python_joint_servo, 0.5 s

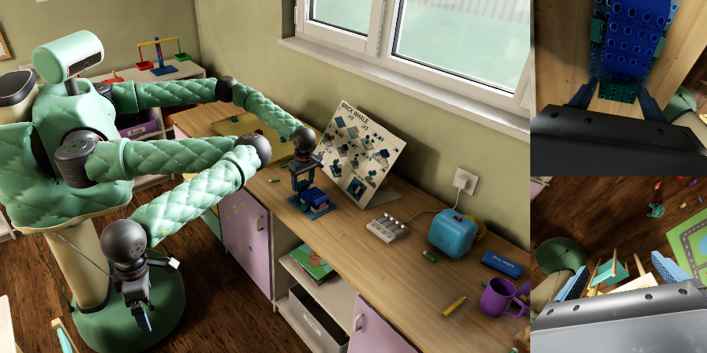R joints 94 13 78 124 81 97 43, 259 -764 958, 0 0 -100, 0 -100 0, 110. L joints 88 5 -94 74 89 -85 0, 834 -200 785, 0 0 -100, -94 -35 0, 72. Torso joints 510. Camera 420 -1374 1712, 18 79 -58, 97 -24 -3
right.servo_j([1.646, 0.224, 1.360, 2.156, 1.408, 1.696, 0.744])
right.gripper.move(0.110)
left.servo_j([1.539, 0.093, -1.636, 1.298, 1.551, -1.489, -0.004])
left.gripper.move(0.072)
torso.move(0.510)

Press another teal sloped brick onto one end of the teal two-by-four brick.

right.servo_j([1.646, 0.223, 1.360, 2.157, 1.408, 1.696, 0.744])
left.servo_j([1.577, 0.176, -1.617, 1.353, 1.578, -1.523, -0.004])
